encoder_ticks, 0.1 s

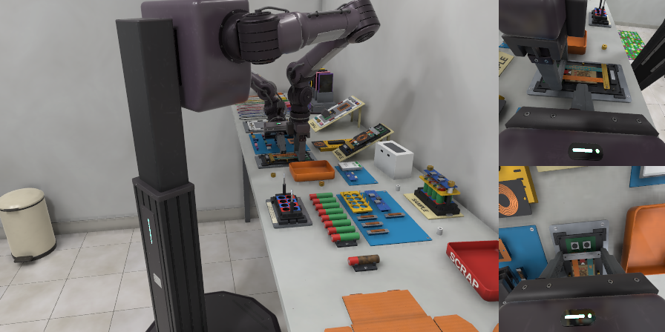R joints 96 13 -125 102 -56 -1 31, 403 -35 876, 0 0 -100, -56 -83 0, 71. L joints 77 33 -120 82 -29 49 -154, 389 33 874, -47 -71 -52, -84 55 0, 0. Torso joints 800. Base. Camera -562 -950 1391, 58 72 -39, 77 -64 -3
3143,2197,625,3205,1416,2041,2395,71,2927,2421,679,2983,1714,2602,299,0,800,0,0,2048

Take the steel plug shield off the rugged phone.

3151,2206,628,3218,1413,2043,2396,61,2905,2407,686,2989,1725,2584,306,0,800,0,0,2048
